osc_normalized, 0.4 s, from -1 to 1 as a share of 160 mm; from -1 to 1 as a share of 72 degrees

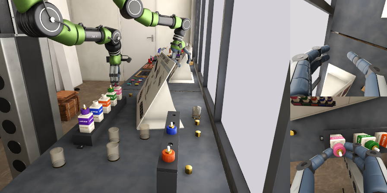R 215 235 130, 1 -12 -99, 7 -99 12, 24, tips 0 -20 145, 12 21 146, -12 20 146. L 554 559 180, 34 -1 -94, -93 -17 -34, 40, tips 0 29 146, 12 -28 147, -12 -28 147. Base. Camera 550 -711 377, -18 93 -32, 98 18 -2

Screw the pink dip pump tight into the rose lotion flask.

[-0.010, -0.008, 0.009, -0.007, 0.002, 0.682, 0.50, 0.000, -0.020, 0.000, 0.000, 0.017, 0.001, 0.000, 0.017, 0.001, 0.000, 0.000, 0.000, 0.000, 0.000, 0.000, 0.36, 0.000, 0.000, 0.000, 0.000, 0.000, 0.000, 0.000, 0.000, 0.000, 0.000, 0.000, 0.000]
